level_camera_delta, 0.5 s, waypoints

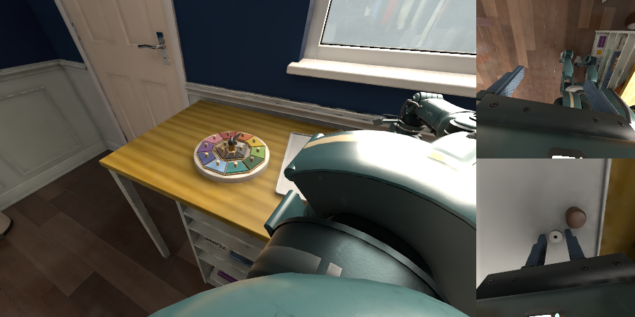R 543 430 512, 0 100 0, 27 0 96, 34. L -386 23 -179, 0 100 0, 61 0 79, 110. Base. Head -52 40. Camera 446, 0 64 77, 100 0 0

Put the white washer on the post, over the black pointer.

R500501500500500500466 L501499501500500500500 B500500500
